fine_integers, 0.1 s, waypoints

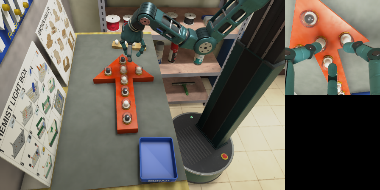R 460 -265 144, 0 -1 -100, -36 93 0, 46, tips 0 -32 152, 27 15 152, -27 16 152. Base. Camera 823 414 751, -36 -55 -76, -87 49 6
45986,-26495,14386,5781,-30846,81,4576,0,-3151,15233,2685,1550,15222,-2687,1551,15222,0,0,0

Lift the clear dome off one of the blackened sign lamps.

45984,-26546,14396,5743,-30861,66,4605,0,-3162,15232,2725,1553,15232,-2726,1554,15231,2088,-55,-605
